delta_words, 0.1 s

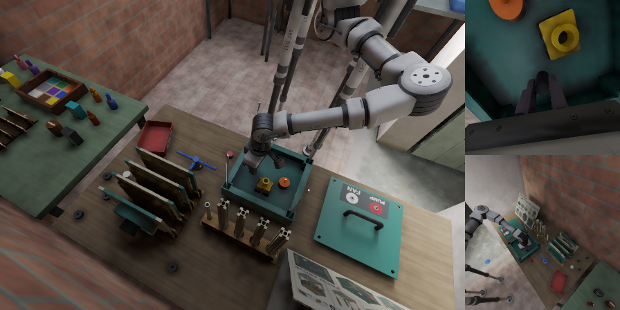R 101 706 405, 0 100 1, -56 0 -83, 22. Base. Camera 748, 3 84 54, 100 -3 0

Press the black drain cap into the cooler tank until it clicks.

R down 6 tipaway 0 close 12 B500500500
